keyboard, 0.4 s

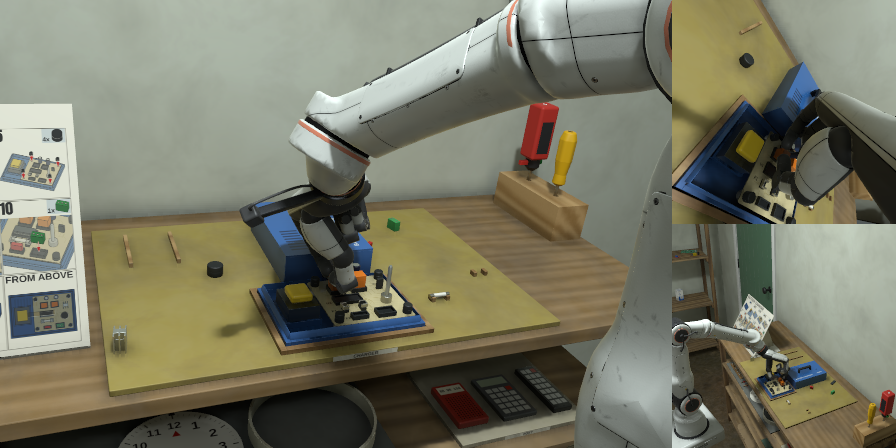R 42 447 807, 34 94 10, -35 3 94, 1, tips 23 51 154, 26 82 157, 9 64 89, -15 61 79, -31 59 72. Base. Camera 1310, 4 41 91, 100 -9 0

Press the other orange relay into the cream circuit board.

> a2 r12 w2 i1 z3 thumb -3 -18 7 index -3 18 8
